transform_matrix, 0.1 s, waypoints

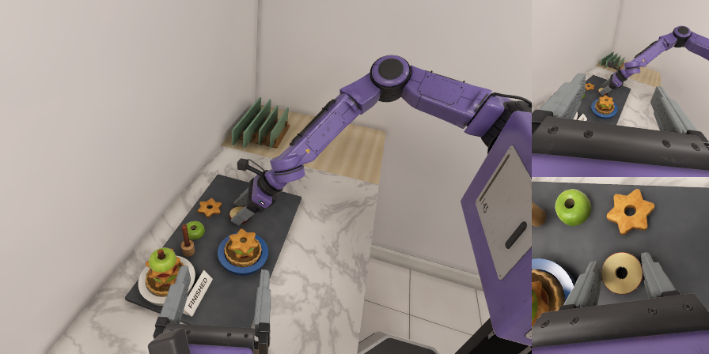R 659 -112 37, 58 14 -81, 23 -97 0, 58. L 539 284 331, 21 -98 -7, -98 -21 6, 94. Camera 438 504 709, 18 -75 -64, -96 -27 5
right matrix: 0.786 0.226 0.576 0.659 0.180 -0.974 0.138 -0.112 0.592 -0.005 -0.806 0.037; gripper: 0.058
left matrix: 0.072 -0.976 0.207 0.539 -0.056 -0.212 -0.976 0.284 0.996 0.059 -0.070 0.331; gripper: 0.094

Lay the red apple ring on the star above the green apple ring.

right matrix: 0.787 0.215 0.578 0.660 0.175 -0.977 0.125 -0.112 0.591 0.003 -0.806 0.053; gripper: 0.055
left matrix: 0.072 -0.976 0.207 0.538 -0.056 -0.212 -0.976 0.284 0.996 0.058 -0.070 0.332
